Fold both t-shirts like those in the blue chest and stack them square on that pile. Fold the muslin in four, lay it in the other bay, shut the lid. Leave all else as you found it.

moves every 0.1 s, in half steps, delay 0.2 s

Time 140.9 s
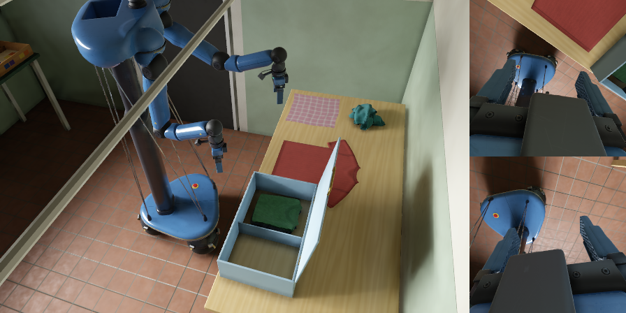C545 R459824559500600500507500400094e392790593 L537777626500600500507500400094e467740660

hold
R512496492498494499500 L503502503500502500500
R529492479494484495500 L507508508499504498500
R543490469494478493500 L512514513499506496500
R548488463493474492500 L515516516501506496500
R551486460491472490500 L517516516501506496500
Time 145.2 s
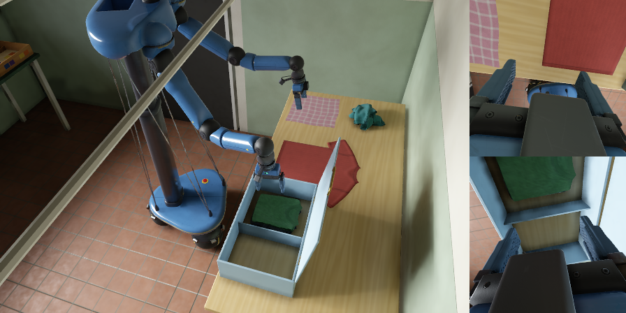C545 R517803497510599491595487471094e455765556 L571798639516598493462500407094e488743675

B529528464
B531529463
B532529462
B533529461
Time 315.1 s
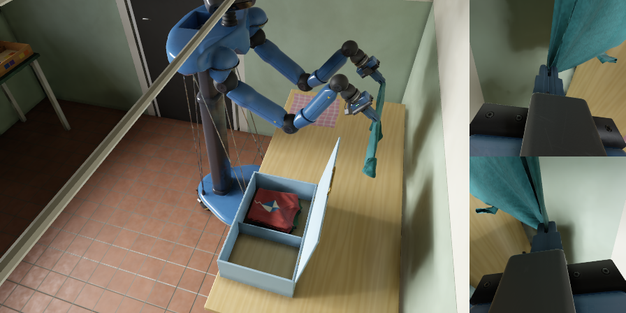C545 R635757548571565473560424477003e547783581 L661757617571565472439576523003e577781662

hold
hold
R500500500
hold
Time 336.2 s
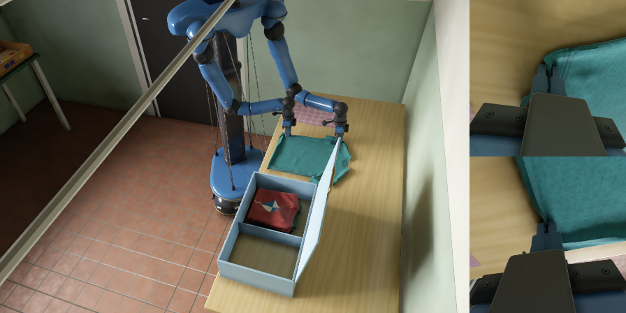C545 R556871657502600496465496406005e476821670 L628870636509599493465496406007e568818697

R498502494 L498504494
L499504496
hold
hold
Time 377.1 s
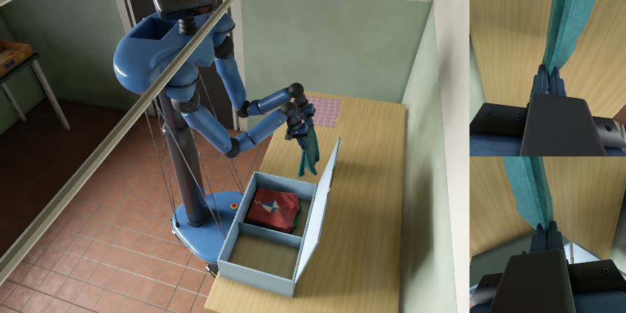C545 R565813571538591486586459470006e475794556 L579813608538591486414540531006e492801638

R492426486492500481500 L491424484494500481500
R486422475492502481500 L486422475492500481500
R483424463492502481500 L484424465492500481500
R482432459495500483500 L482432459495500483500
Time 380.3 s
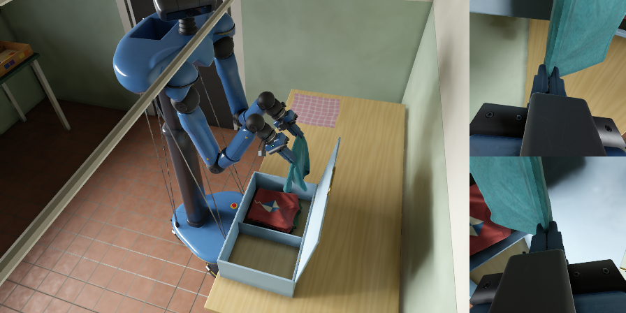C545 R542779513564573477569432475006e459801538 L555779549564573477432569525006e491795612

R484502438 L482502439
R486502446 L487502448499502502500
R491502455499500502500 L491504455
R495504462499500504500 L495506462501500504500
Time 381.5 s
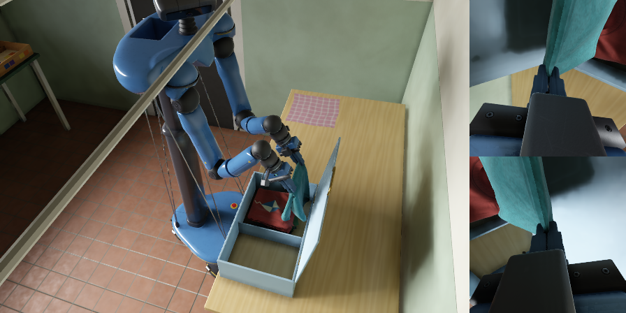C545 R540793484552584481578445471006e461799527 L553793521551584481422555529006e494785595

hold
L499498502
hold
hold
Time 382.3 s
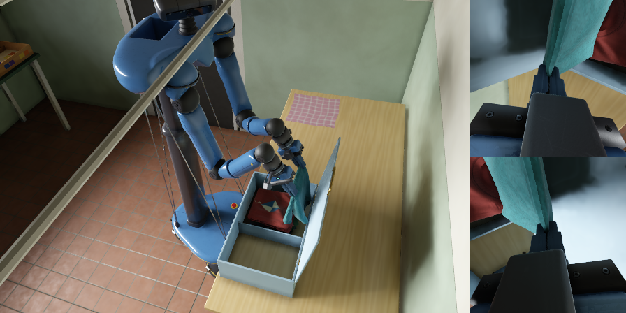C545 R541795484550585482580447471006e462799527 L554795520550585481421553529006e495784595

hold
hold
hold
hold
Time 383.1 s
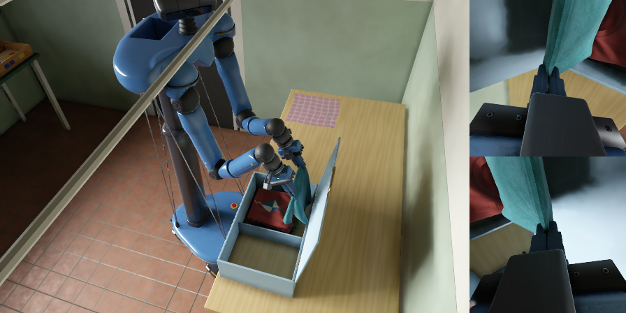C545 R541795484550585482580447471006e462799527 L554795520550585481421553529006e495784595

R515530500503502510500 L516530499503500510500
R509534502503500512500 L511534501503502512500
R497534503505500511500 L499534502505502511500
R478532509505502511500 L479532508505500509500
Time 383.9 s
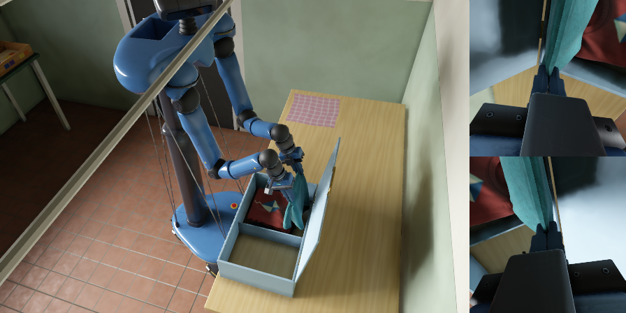C545 R537807486538591485585459467006e460799529 L551807522538591485415541532006e496785596

R462536513506500513500 L463538515506500513500
R460538514504500513500 L460538514506500513500
R458538514504500513500 L458538514506500513500
R457538517506500513500 L456536515504500513500
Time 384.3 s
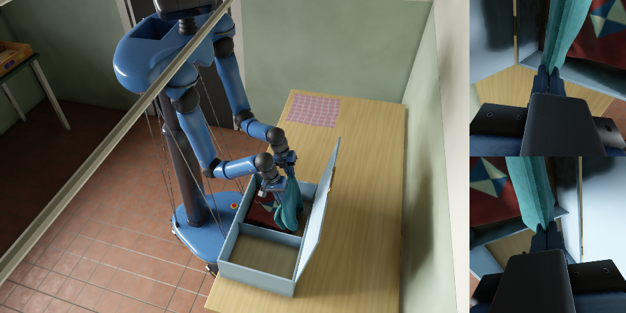C545 R527816489529595489589469466006e453802533 L541816526528595489411530534006e492789600

R457538517506500513500 L457538517504500513500
R459538516504500513500 L459538516504500513500
R460538514504500513500 L461540516506500513500
R462538513503500512500 L462540513505500511500
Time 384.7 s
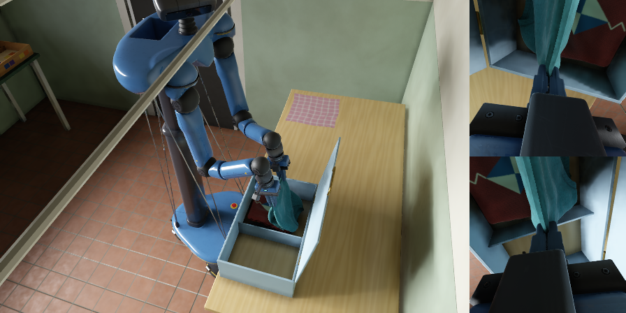C545 R519824493521598492591478465006e448803536 L533824529520598492409522535006e490791603

R462538513505500511500 L462538513503500512500
R462538513505500511500 L462536513503500512500
R465536515503500512500 L464534513503500510500
R465534515503500510500 L465534515503500510500
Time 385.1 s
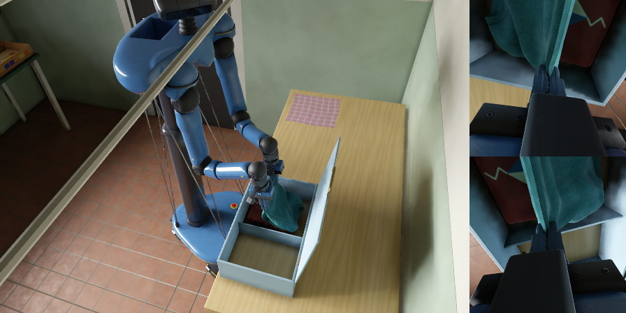C545 R511832496512599496593487465006e443804539 L525833532512599495407513535006e488793606

R468532512502500508500 L469534513505500509500
R469532509502500508500 L470532511505500509500
R471530508502500508500 L470530511502500508500
R472528510503500510500 L471528508502500508500
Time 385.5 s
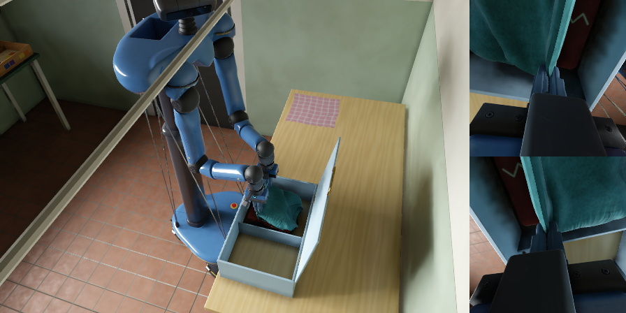C545 R503840499505600498593494464006e437804543 L517840535505600498407505536006e485795609

R476524509502500508500 L475524507502500508500
R485514506 L487514506
hold
hold
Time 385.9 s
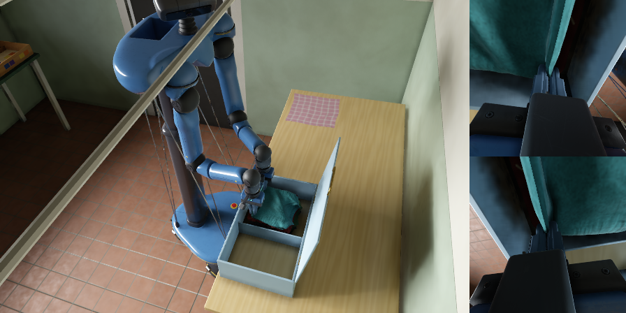C545 R498846501500600500593500464006e433804546 L512846537500600500407500536006e484796611

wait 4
L498498501
hold
hold
L500500500
hold
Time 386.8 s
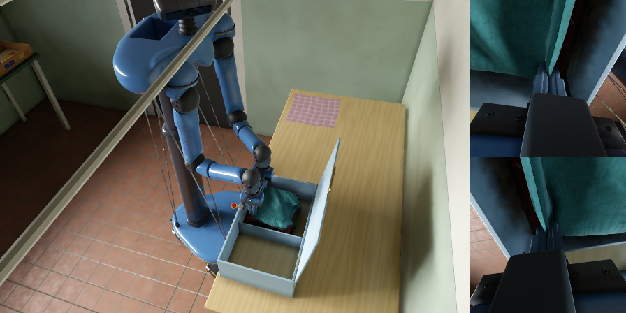C545 R498846501500600499593500464006e433804546 L512846537500600500407500536006e484796611

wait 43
R496500501500500500505 L496500501500500500505
R490500503500500500507 L490500503500500500507
R489500505 L488498503
R489500505500500500514 L491498505500500500514
R491500505 L491500505
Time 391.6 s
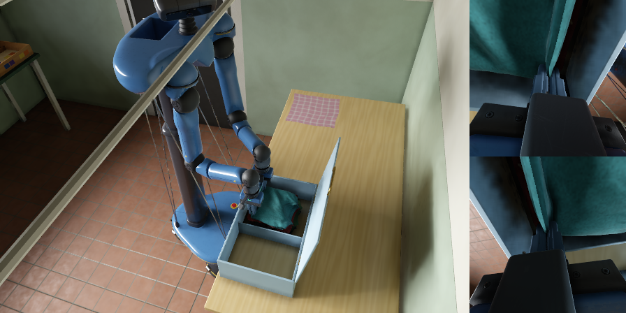C545 R497846501500600499593500464006e433804546 L511846537500600500407500536006e483796612

R490498503501500502506 L490500503500500500506
R490498503 L490500503
R490500503 L491500505
hold
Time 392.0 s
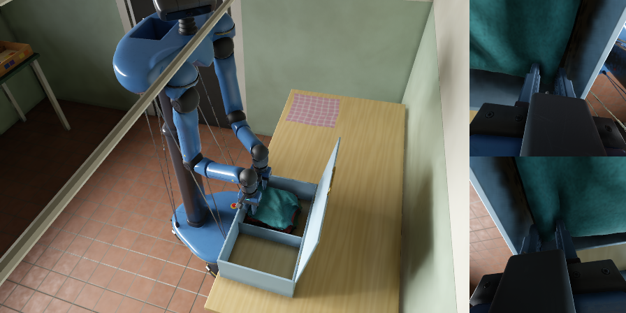C545 R495846502500600500593500464026e431804547 L509846538500600500407500536026e482797613

R499496502499500498500 L498494501
R502478499498500494500 L506468498498500494500
R506460498498500492503 L511440495495500489505
R510450497497500490500 L515434494494496487500
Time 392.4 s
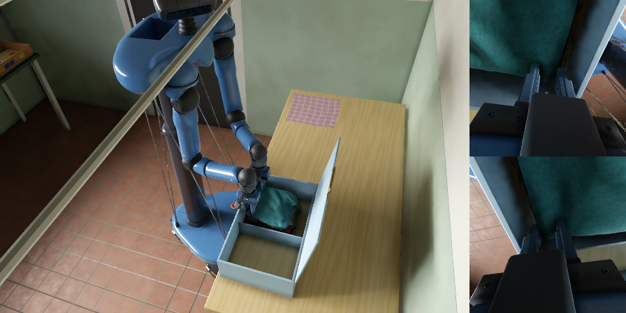C545 R493846502500600499593500464026e430803548 L507846539500600500407500536026e482797614

R513448496497500488508 L517440495492490488510
R517450495495496489500 L520446498489482491500
R521452494493492490506 L526452505486474496509
R532452495493488490500 L533456513482470497500
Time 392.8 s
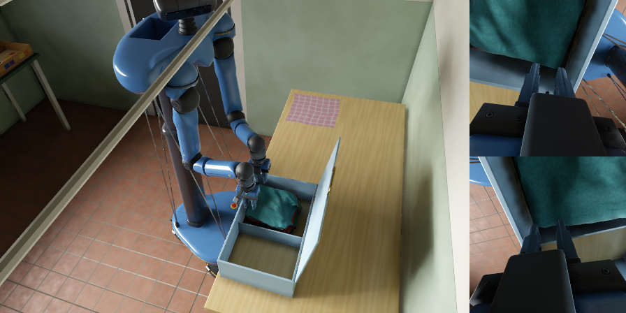C545 R496836502508600497593492465033e430803548 L511832537509599495406510532032e481797613

R541454498493486490505 L537458520482468497504
R549458502493484490500 L541464527484470496500
R555462503493484490504 L544470535485470498504
R559466501493486490500 L545476539485470498500
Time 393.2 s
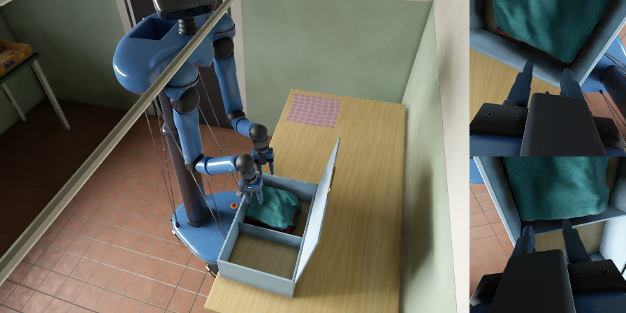C545 R502825501516598493595483473044e434804545 L517822540514598485402516509045e482798616

R559470503495488489504 L548482542487472498503
R557476504495488491500 L548488542489476497500
R553482503496490493500 L540494538489480497500
R532490503496494495500 L523498522493488498500
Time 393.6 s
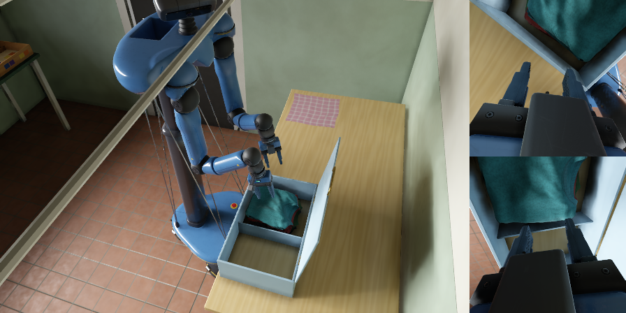C545 R515818501525596490595474485052e442804540 L528817548520595478403517485052e483800622

hold
hold
hold
hold
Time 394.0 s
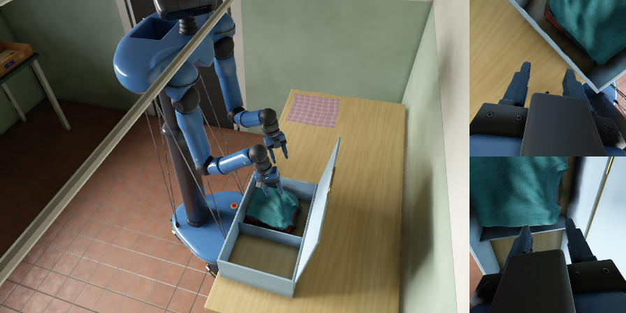C545 R522815502528595488595470490052e446803539 L534816553523594475405517475052e483801627

hold
R502494499 L501494502
R500482500e500482500 L501482502e500482500
R500468500e498464501 L500466500e499464502
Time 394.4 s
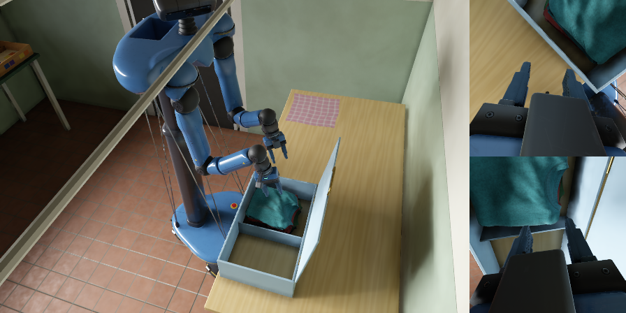C545 R522815501529595488595470490052e446803539 L533816553523594475405517475052e483801626

R498460501e498456501 L499460498e499458502
R498464501e498464501 L498466501e499464502
R500478500e498476501 L498478501e498476501
hold
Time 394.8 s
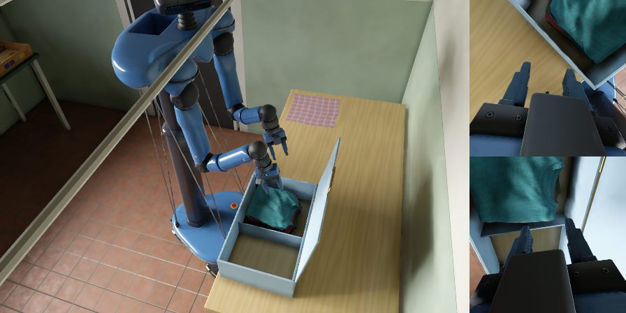C545 R522809501529595488595470490052e446797539 L533809553523594475405517475052e483795626

hold
R500498500
hold
hold
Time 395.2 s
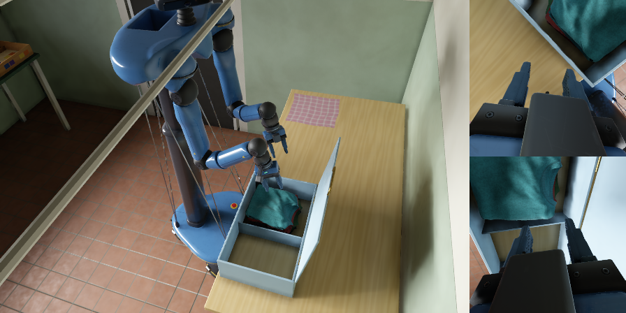C545 R522806501529595488595470490052e446794539 L533807553523594475405517475052e483792627

B501501501
B503507506
B507515514
B511524521
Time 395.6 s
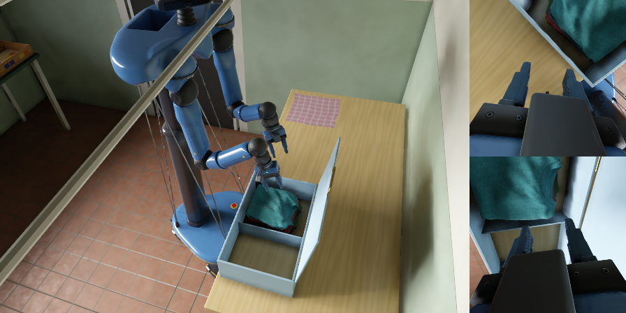C545 R522806502529595489595470490052e446794539 L533807553523594475405517475052e483792627

B514532528
B517539535
B519545541
B521551546
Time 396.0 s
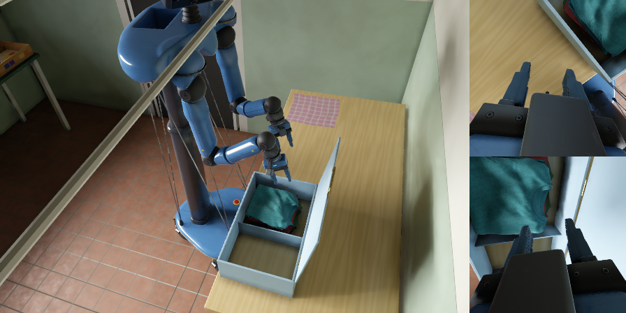C545 R535806514530595491595470496052e457794547 L543807567525594477407517469052e488792637

B523555550
B524559553
B525561555
B526562556
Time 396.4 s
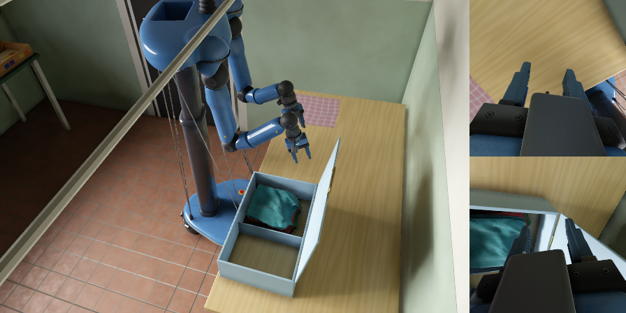C545 R562806548530595495595470509052e480794569 L562807601528594481412517456052e498792663

B526563556
B525562555
B524559554
B523555551
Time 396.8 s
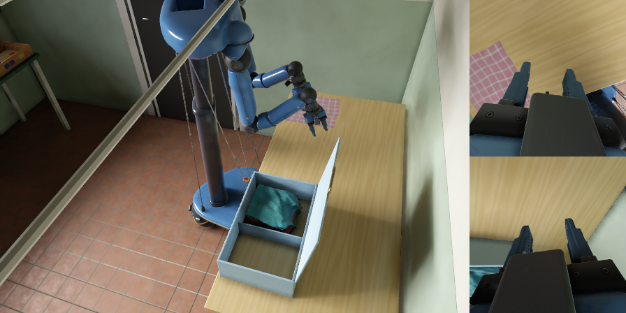C545 R588806594531595500592470526052e503794601 L580807647531594485421517442052e505792696

B521551546
B519546541
B517540536
B515533530
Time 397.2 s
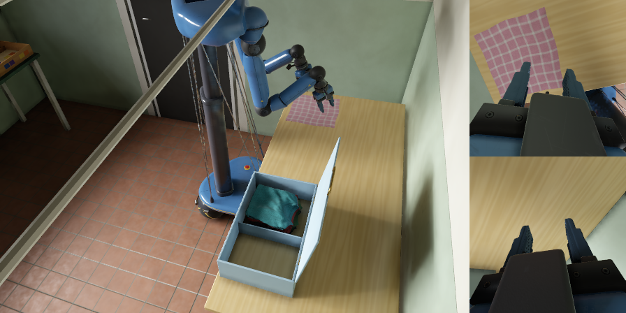C545 R604806640530595504587470540052e520794633 L588807690533594490431517430052e507792727

B512525523
B508517516
B504508509
hold
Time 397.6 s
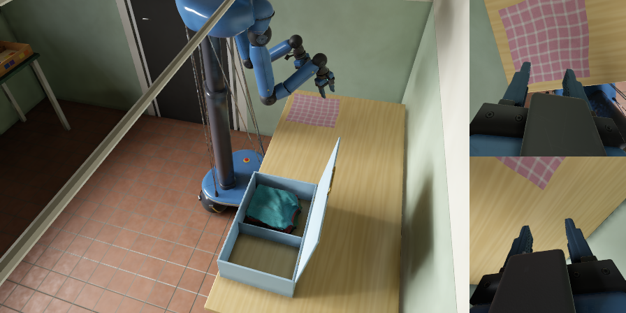C545 R611806669530595507583470548052e527794653 L589807717534594493438517424052e505792746

hold
hold
hold
hold
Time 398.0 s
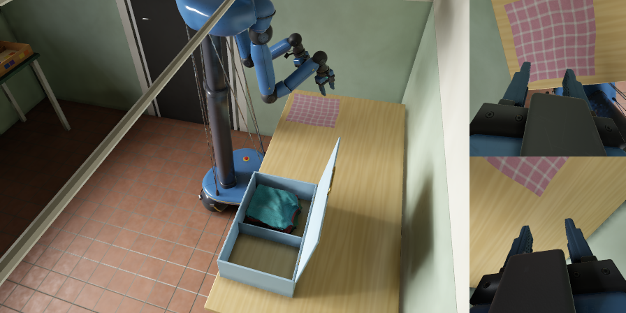C545 R611806672530595508582470549052e528794656 L589807720534594494439517423052e505792749

hold
hold
hold
hold
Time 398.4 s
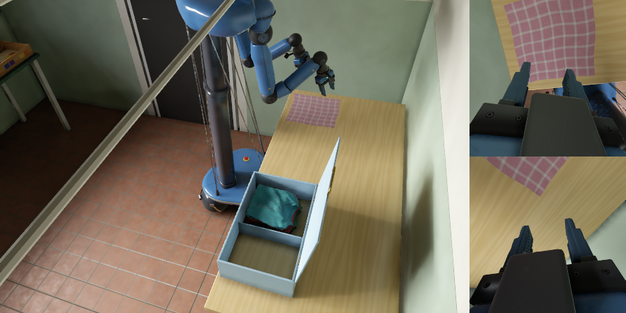C545 R611806673530595508582470549052e528794656 L589807721534594494439517423052e505792749

hold
R517512522499492502500 L491518505499496504500
R533526547495484506500 L484538509500490508500
R540536557494480508500 L482548509499488511500
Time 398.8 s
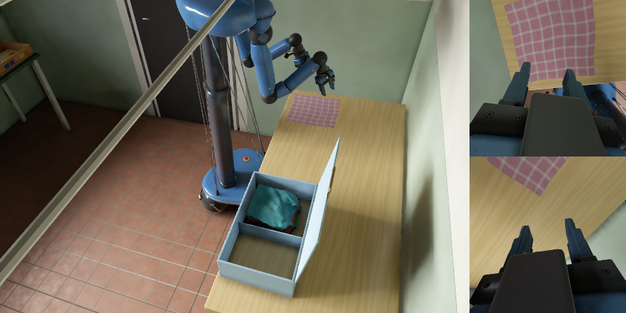C545 R611806672530595508582470549052e528794656 L589807720534594494439517423052e505792749

R542540557494478508500 L479552508500488513500
R541542555494476508500 L479556508500488513500
R539546553494476508500 L479556506500488513500
R538552551494474508500 L477560507500486515500
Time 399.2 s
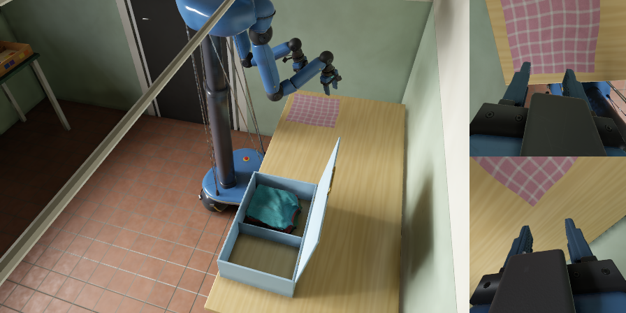C545 R620814684523597508575477562052e537792660 L585817722526596497445512418052e501793750

R537558549495474510500 L478562509500484515500
R534562546493472510500 L479564508500484515500
R531564541492472509500 L481566508500484515500
R527566534492472509500 L481566508500484515500
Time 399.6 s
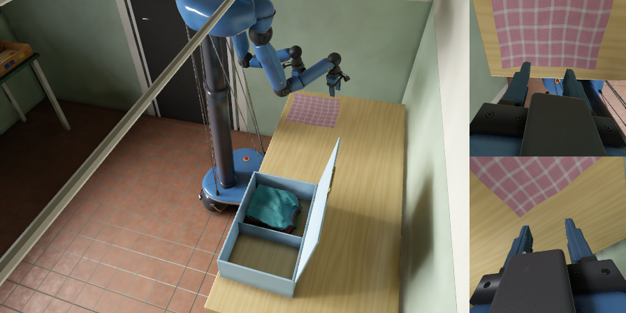C545 R628825695514599507563485576052e548789665 L580830724516599499453507412052e498793751

R522568527495472510500 L483566507500486515500
R516568518495472510500 L485564505500488513500
R512568513494474508500 L487562504499490511500
R509568508495482506500 L489560505
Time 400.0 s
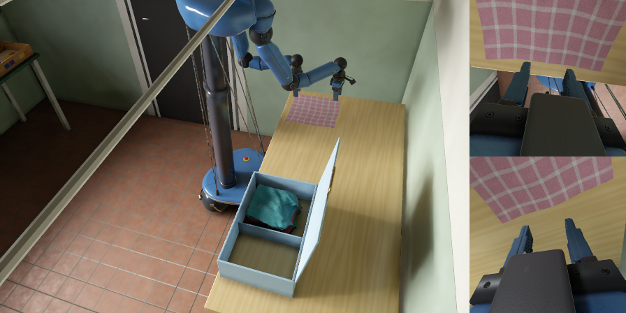C545 R635840703505600503546495589052e558784671 L576845726505600501463502407052e498793752

R507568504499492502500 L493558506
R505570503 L495556506
R503568503 L497554505
R502560501499500498500 L499548502
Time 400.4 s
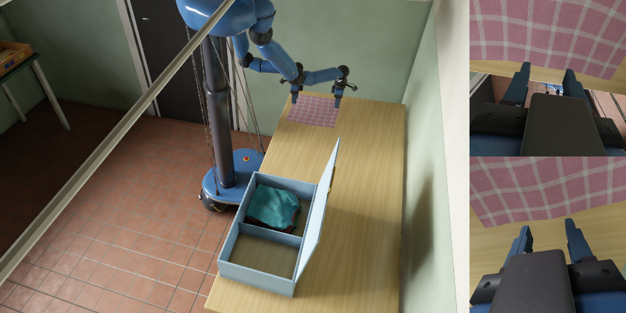C545 R637856705500600500533500594052e566778675 L574859727500600500467500406052e499793752

R502552499 L498542501
R500532500 L500524500
R498510501 L500506500
hold
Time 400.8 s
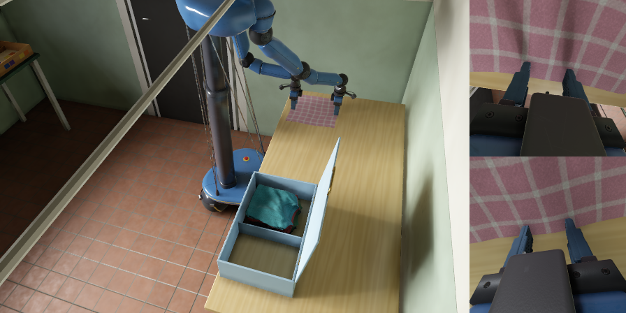C545 R638870705500600500533500595052e574771678 L574870727500600500467500406052e500793751

hold
hold
R499504498501500502492 L498504501500498500493
hold
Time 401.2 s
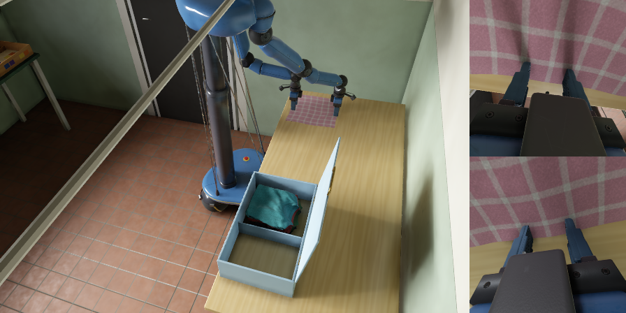C545 R638871705501600500533500595052e575770679 L574871727500600500467500406052e500793751

hold
hold
R500502500500500500500
hold
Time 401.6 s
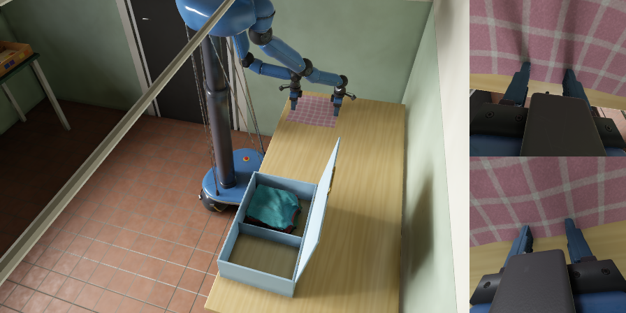C545 R638871705500600500533500595045e576769679 L574871727500600500468500405046e500793751

hold
R498502501500500500494 L500504500500500500493
hold
hold
